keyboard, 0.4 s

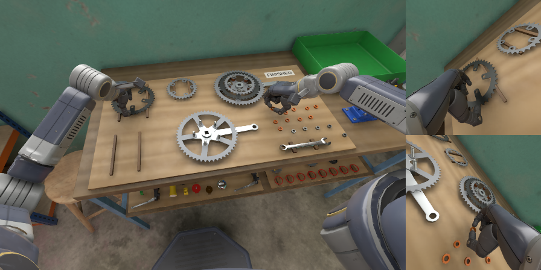R 252 509 455, 0 100 0, -57 0 82, 3, tips 18 33 107, 19 58 108, 7 44 67, -10 41 60, -21 40 54. L -266 506 465, 0 100 0, 14 0 -99, 35, tips 15 -12 111, 15 -82 112, 6 -44 74, -10 -41 66, -21 -39 60. Base. Camera 540, 0 83 56, 100 0 0

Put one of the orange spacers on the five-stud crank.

R> a55 r32 s21 q7 x3 ring 0 1 -2 L> x1
